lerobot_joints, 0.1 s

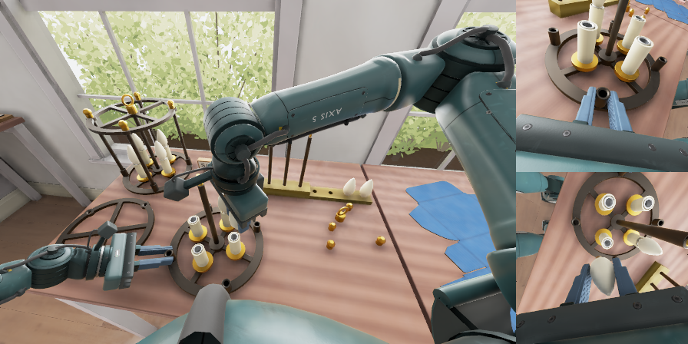R joints 109 22 -98 121 -83 80 -15, 341 -24 196, 13 3 -99, 91 39 13, 34. L joints 68 70 -106 109 -28 28 -101, 383 163 33, 16 -85 -50, -98 -18 0, 20. Torso joints 377. Base. Camera 112 -17 514, 74 -16 -66, -21 -98 0
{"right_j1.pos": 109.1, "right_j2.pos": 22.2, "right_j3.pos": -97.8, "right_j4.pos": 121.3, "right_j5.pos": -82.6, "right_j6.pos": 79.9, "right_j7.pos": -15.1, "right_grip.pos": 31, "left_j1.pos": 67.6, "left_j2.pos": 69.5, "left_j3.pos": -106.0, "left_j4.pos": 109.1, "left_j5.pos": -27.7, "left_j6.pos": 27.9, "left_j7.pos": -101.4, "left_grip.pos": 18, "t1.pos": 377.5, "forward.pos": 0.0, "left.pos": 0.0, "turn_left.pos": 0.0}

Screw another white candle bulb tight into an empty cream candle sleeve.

{"right_j1.pos": 107.8, "right_j2.pos": 12.5, "right_j3.pos": -96.1, "right_j4.pos": 113.2, "right_j5.pos": -82.0, "right_j6.pos": 79.7, "right_j7.pos": -17.8, "right_grip.pos": 25, "left_j1.pos": 67.5, "left_j2.pos": 69.6, "left_j3.pos": -105.9, "left_j4.pos": 109.2, "left_j5.pos": -27.5, "left_j6.pos": 27.8, "left_j7.pos": -101.6, "left_grip.pos": 14, "t1.pos": 377.3, "forward.pos": 0.2, "left.pos": 0.0, "turn_left.pos": 0.0}
